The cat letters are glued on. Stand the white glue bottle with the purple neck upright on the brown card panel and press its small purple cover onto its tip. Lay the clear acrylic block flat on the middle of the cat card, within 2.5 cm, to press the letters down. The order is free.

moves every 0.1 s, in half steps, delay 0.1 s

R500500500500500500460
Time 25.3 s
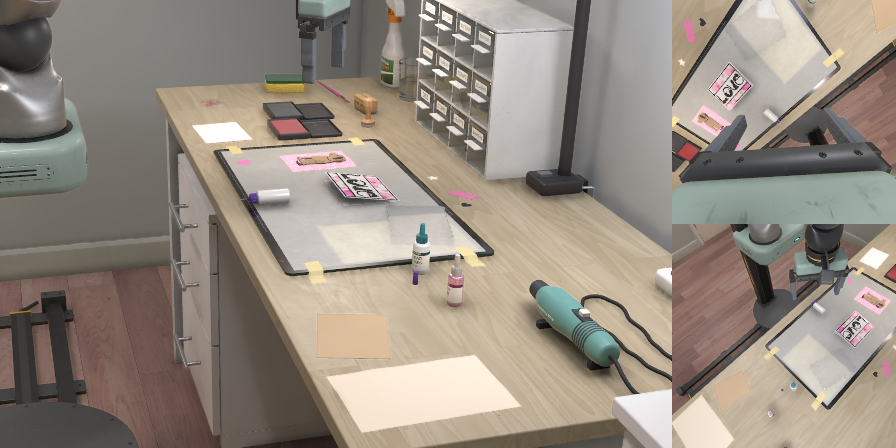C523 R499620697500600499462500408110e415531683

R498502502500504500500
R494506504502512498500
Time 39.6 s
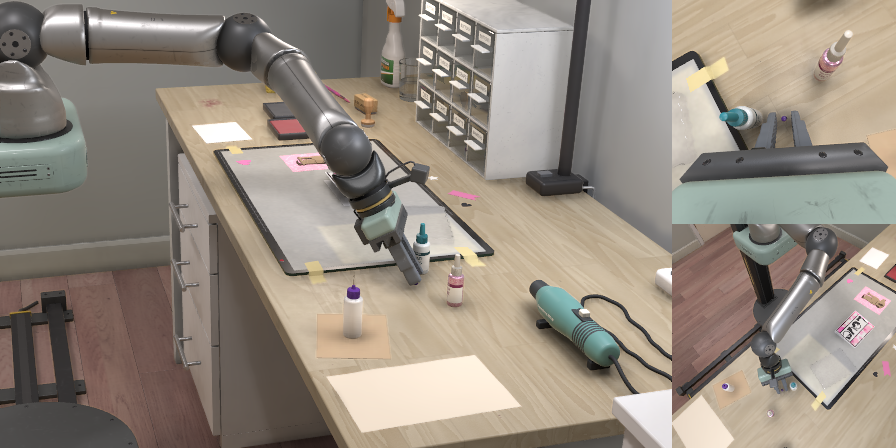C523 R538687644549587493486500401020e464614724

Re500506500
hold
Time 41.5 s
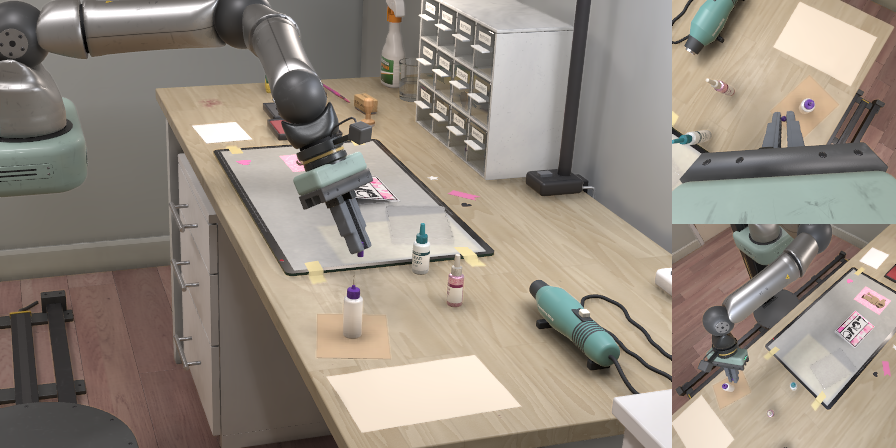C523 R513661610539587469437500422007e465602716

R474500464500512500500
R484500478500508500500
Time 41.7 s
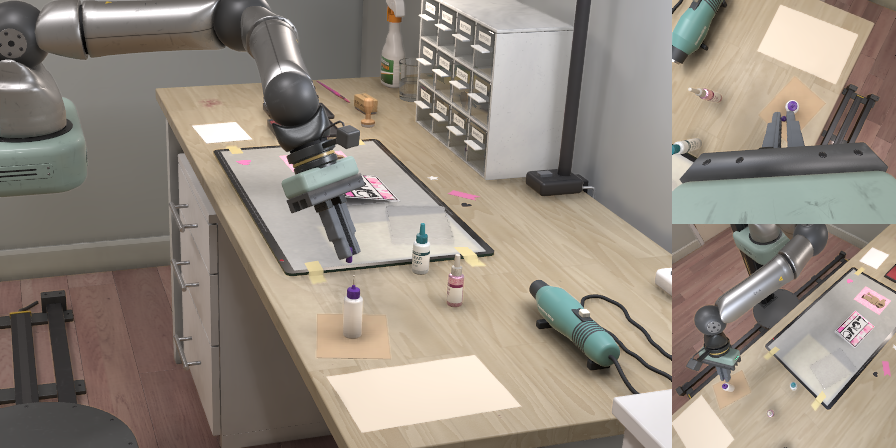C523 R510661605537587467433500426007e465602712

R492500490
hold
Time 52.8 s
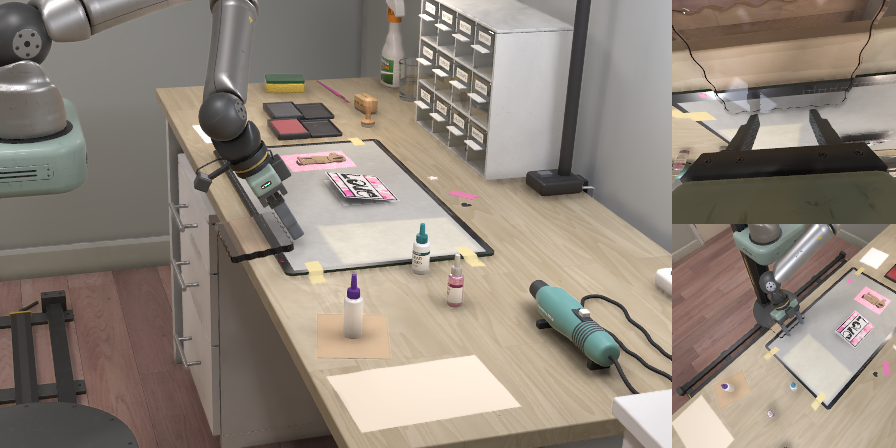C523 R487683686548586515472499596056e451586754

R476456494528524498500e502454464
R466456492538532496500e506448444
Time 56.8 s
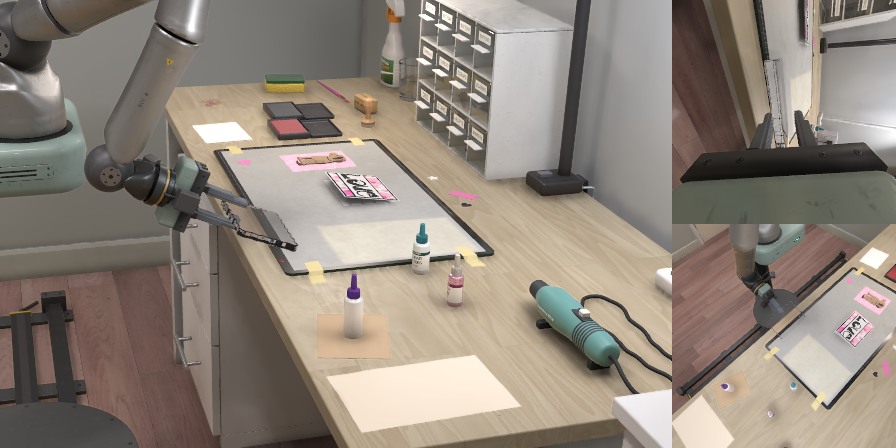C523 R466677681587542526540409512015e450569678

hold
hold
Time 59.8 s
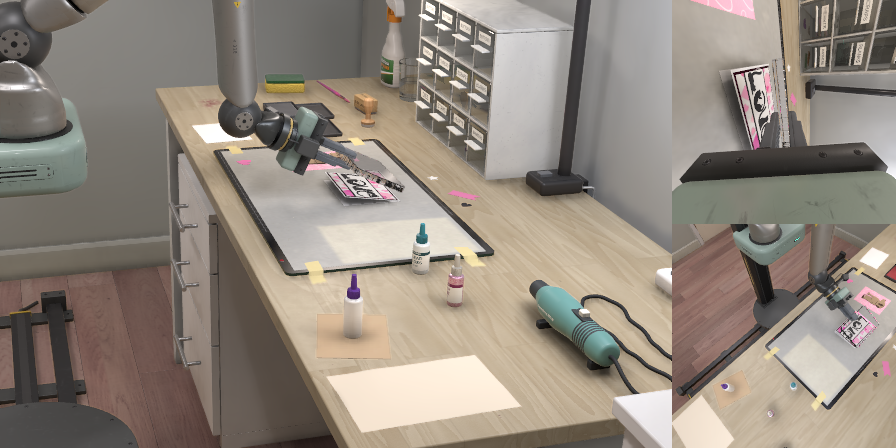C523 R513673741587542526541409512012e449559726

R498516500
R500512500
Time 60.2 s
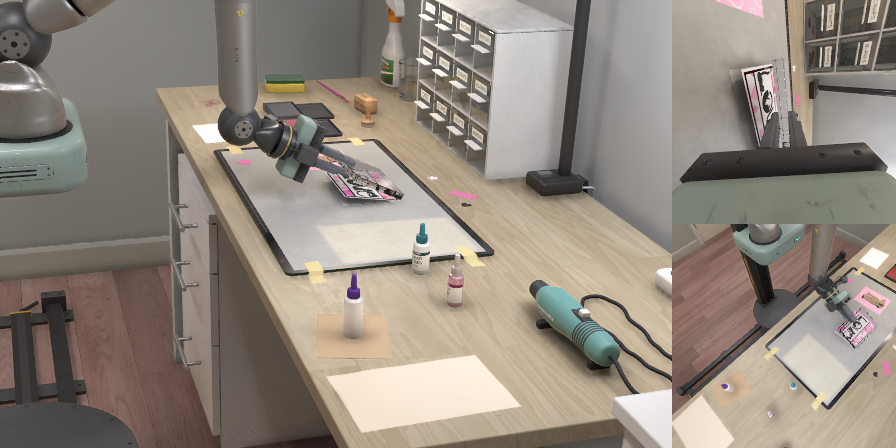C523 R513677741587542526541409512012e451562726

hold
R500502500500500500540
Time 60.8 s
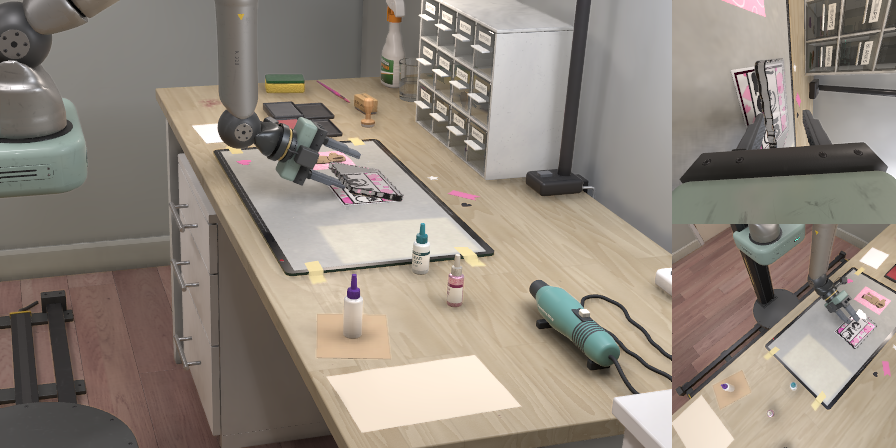C523 R513677741587542526540409512053e451563726

hold
R500502500
R500504500
R500506500
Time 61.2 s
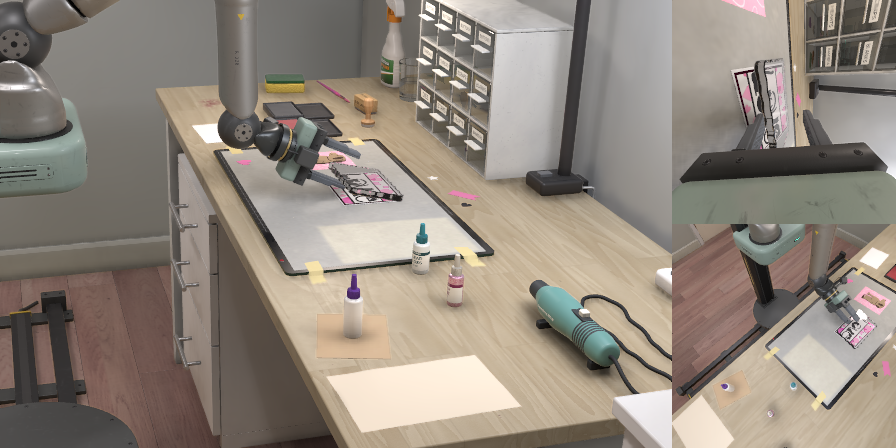C523 R513678741587542526540409512053e451563726

hold
R500504500
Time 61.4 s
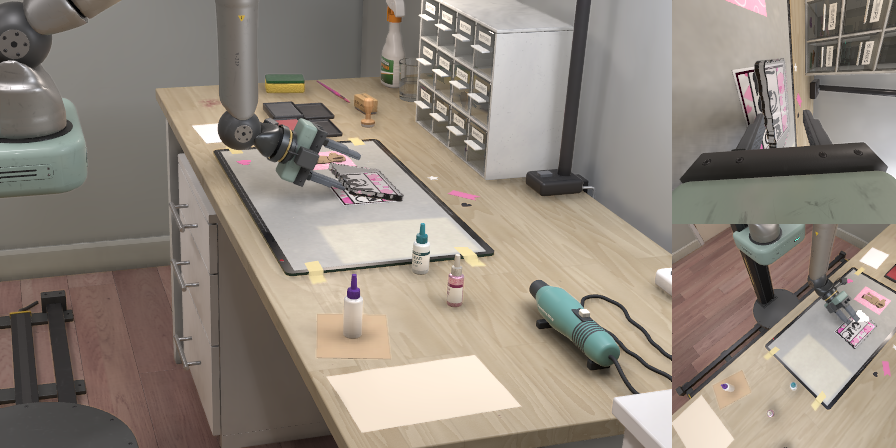C523 R513678741587542526540409512053e452564727

R500504500
hold
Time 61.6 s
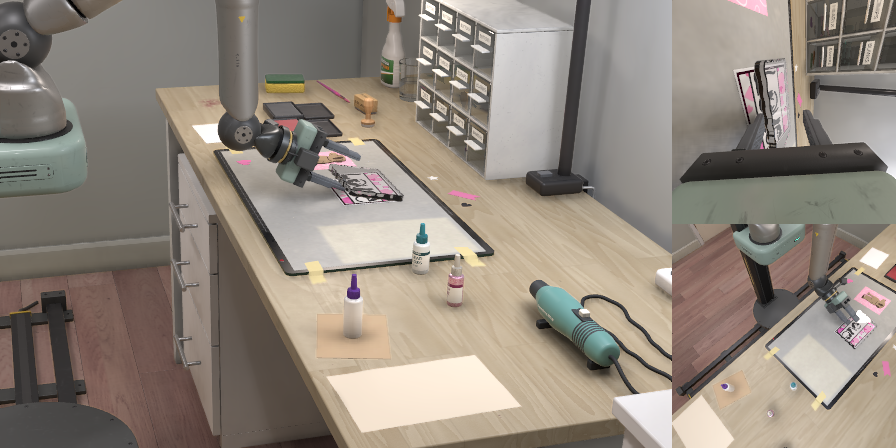C523 R513678741587542526540409512053e452564727

hold
R500500500
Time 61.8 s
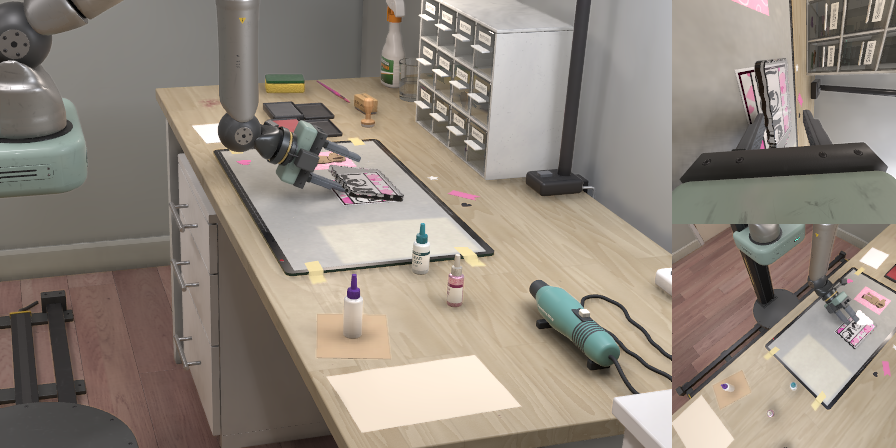C523 R513679741587542526540409512053e452564727

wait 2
R500500500498500504500
R498502500498500510500
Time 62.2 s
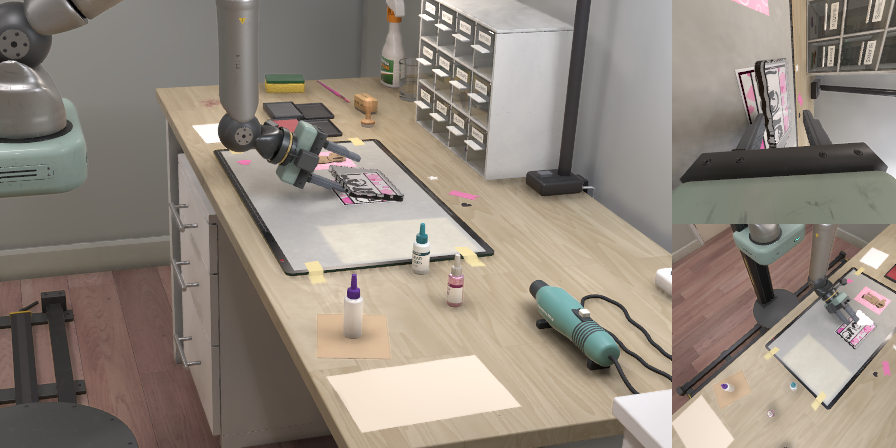C523 R513679741587542526541409512053e452564727

R498502500496500516500
R498504500492500524500
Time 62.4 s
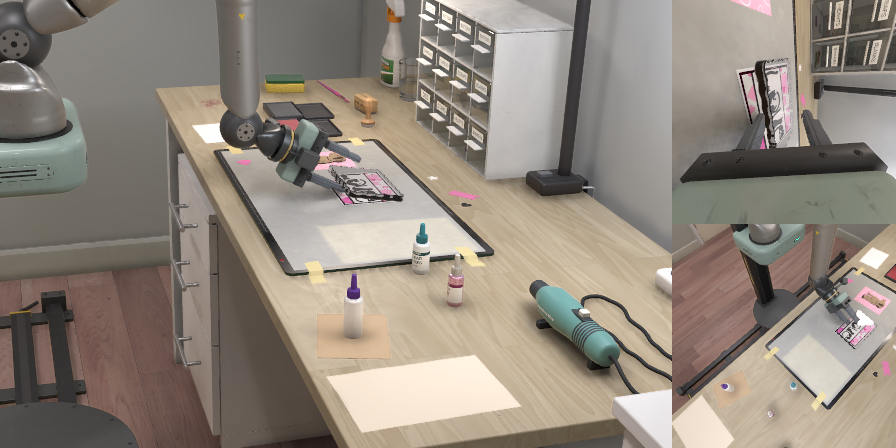C523 R513679741584549525547413514053e450561726

R498504500490500528500
R498506500492500530500e476466502
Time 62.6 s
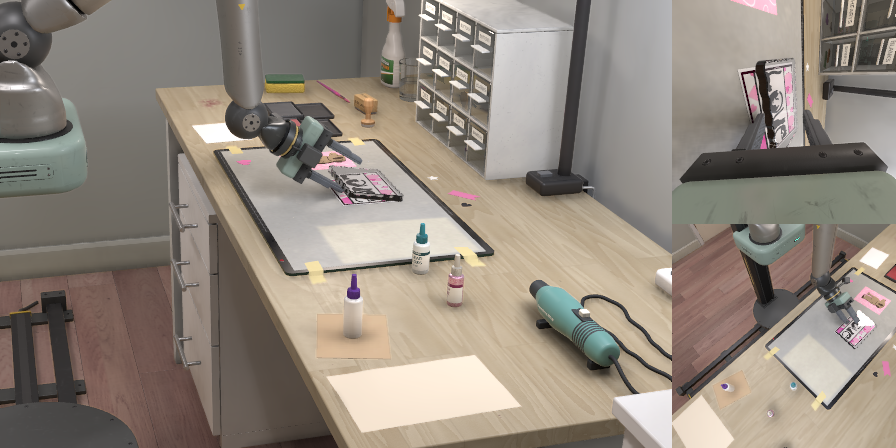C523 R513680741578558523556419517053e448557726

R498506498492500532500
R496506498490500530500
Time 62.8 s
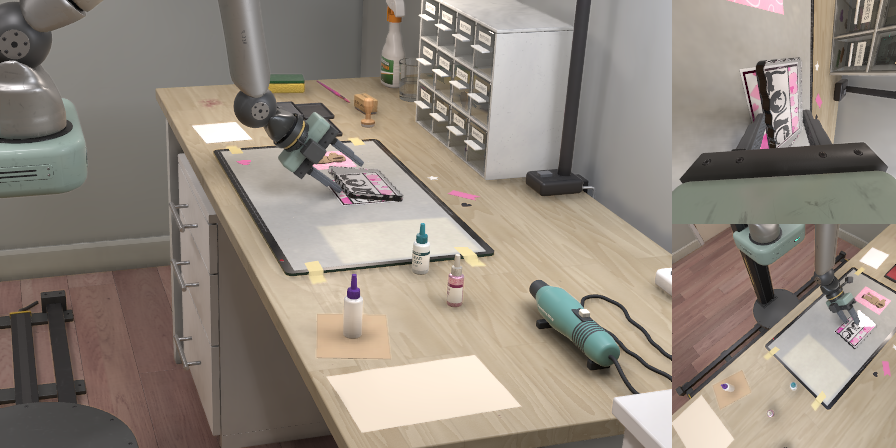C523 R512681741570568521565426519053e445554726

R496506498490500528500
R496508500492500526500
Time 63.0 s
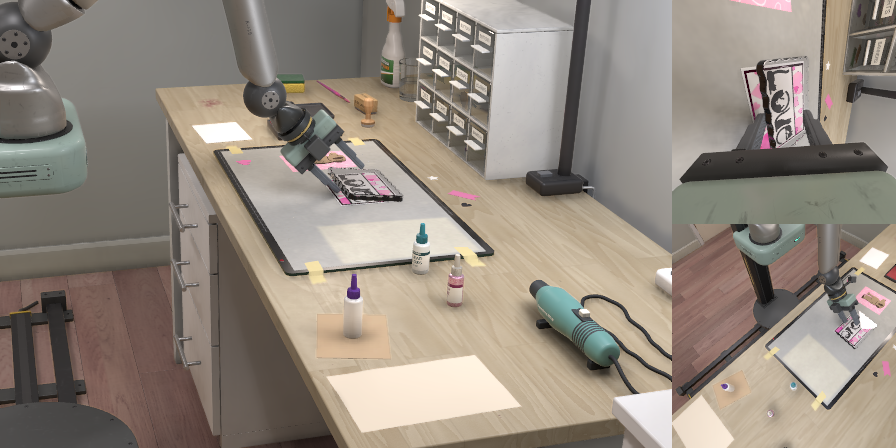C523 R512681741563576518572435522053e444552726

R496506498494500524500
R496504498494500522500
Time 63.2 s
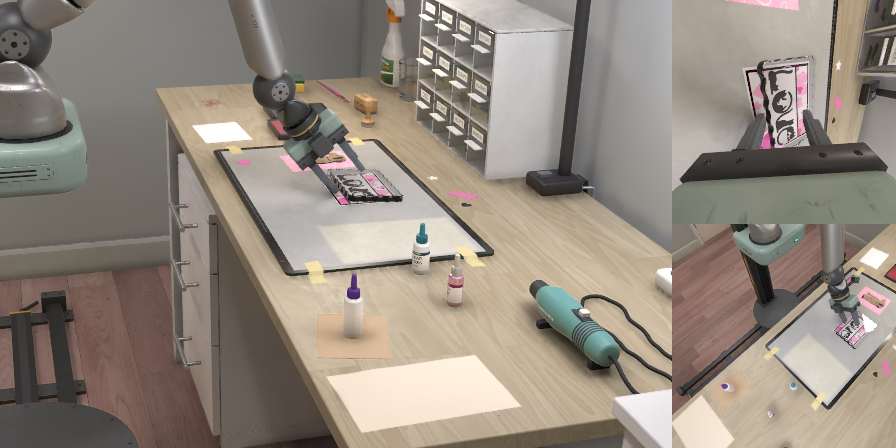C523 R512682741555582517578442523053e443551724

R492500498494500516500
R488492498496500510500
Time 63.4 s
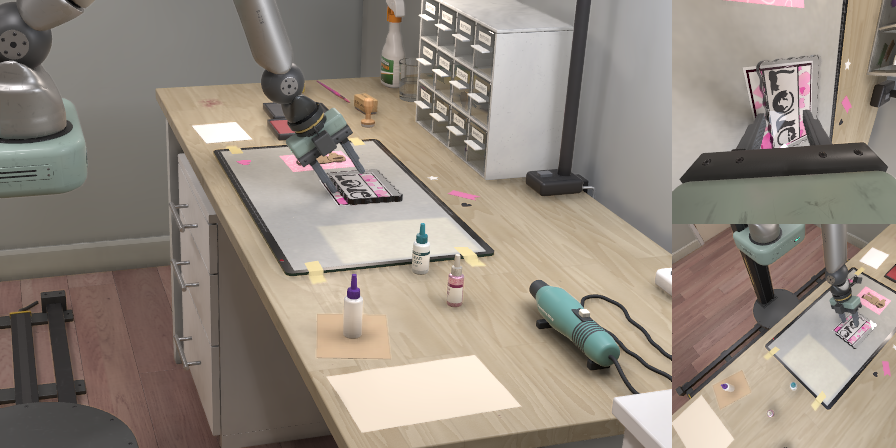C523 R511682741551585515581447524053e443551724

R482476496
R478462492
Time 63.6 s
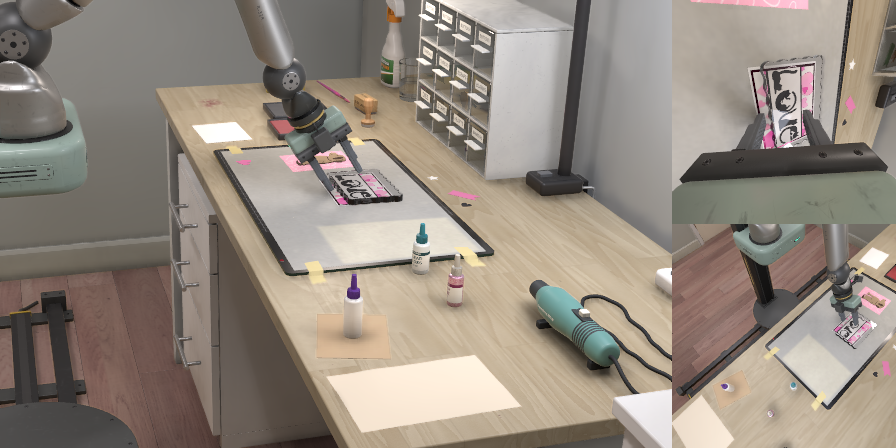C523 R510681740548587514583450525053e442550724

R472448490
R470440490
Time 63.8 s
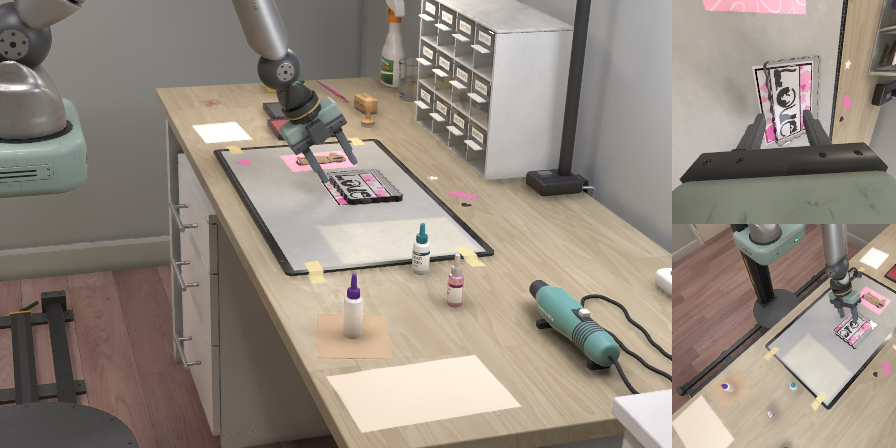C523 R507676739548586514583450525053e439546723

R470438492
R474442494
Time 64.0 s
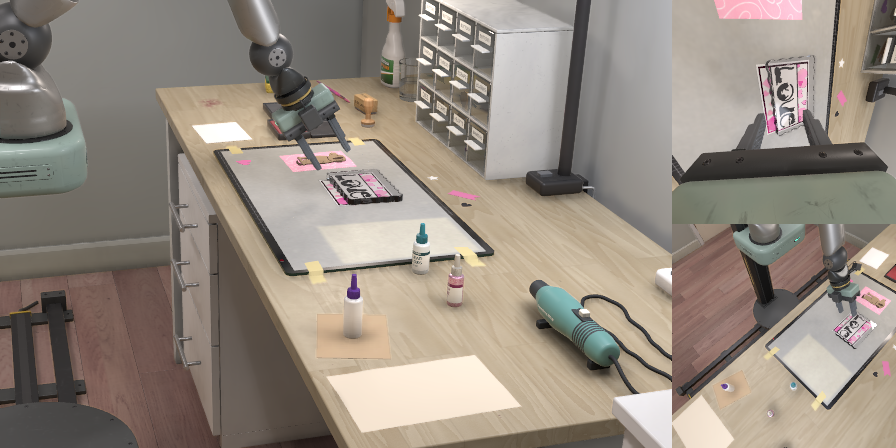C523 R503667738548586514583450525053e431538720

R480456494
R488474496
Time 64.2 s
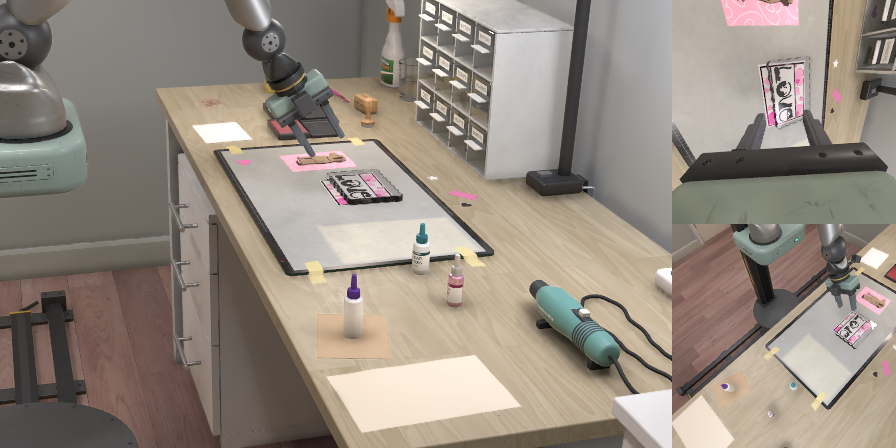C523 R500662737548586514583450525053e426534718

R496488500
hold
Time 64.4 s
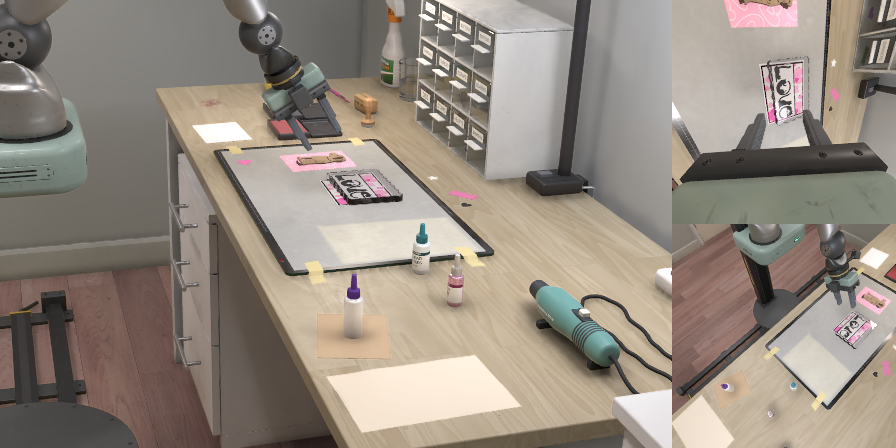C523 R500660737548586514583450525053e425533718

hold
hold
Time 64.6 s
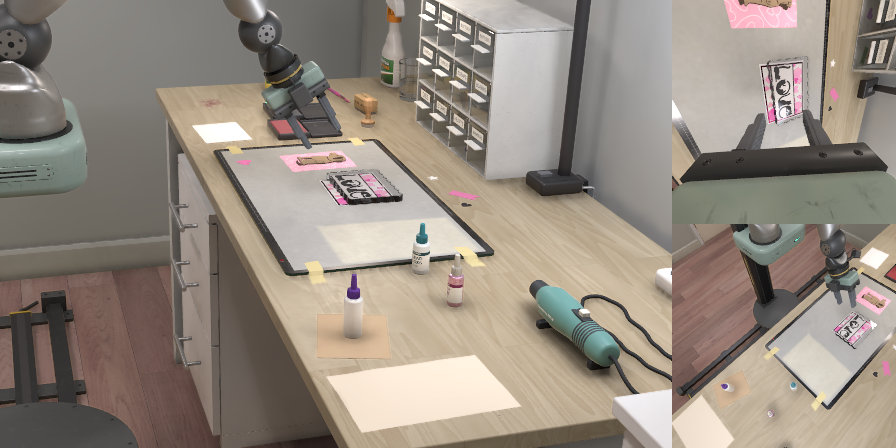C523 R500660737548586514583450525053e425533718

hold
hold
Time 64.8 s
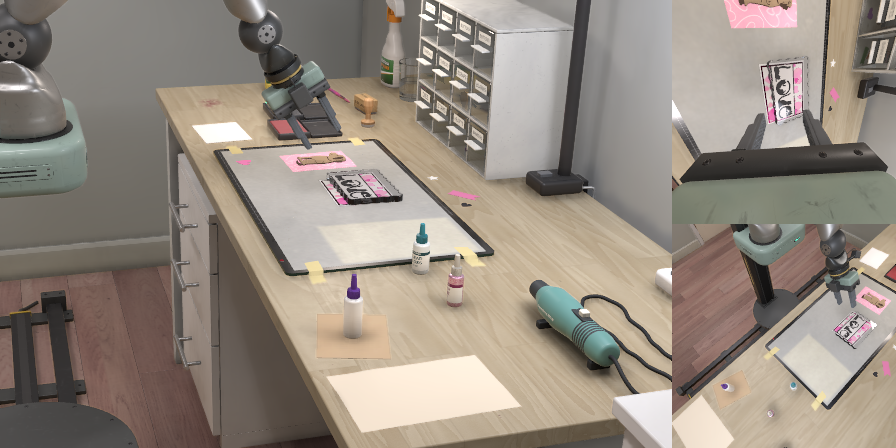C523 R500660737548586514583450525053e425533717

hold
hold
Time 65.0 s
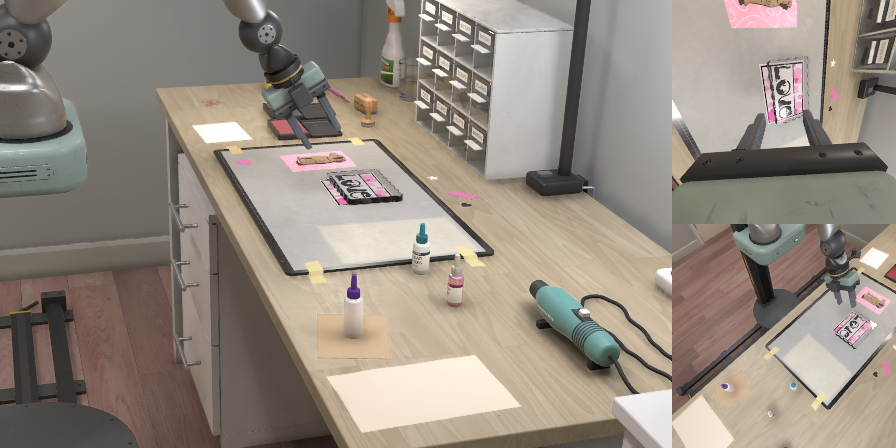C523 R500660737548586514583450525053e425533717

hold
hold
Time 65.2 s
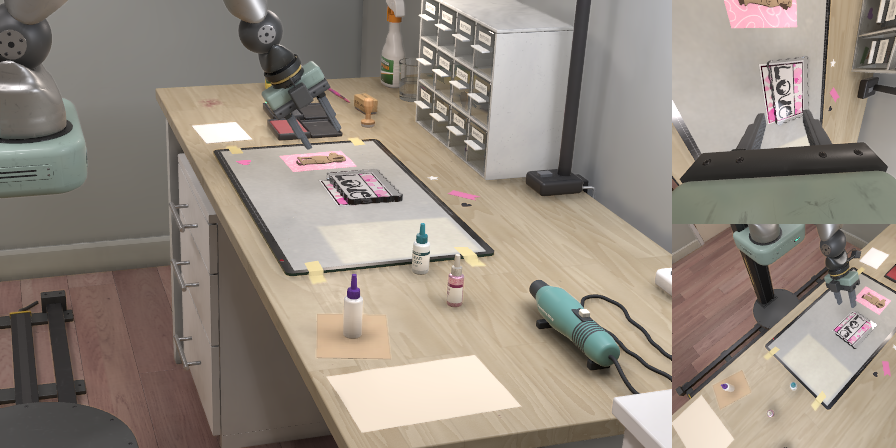C523 R500660737548586514583450525053e425533718

done
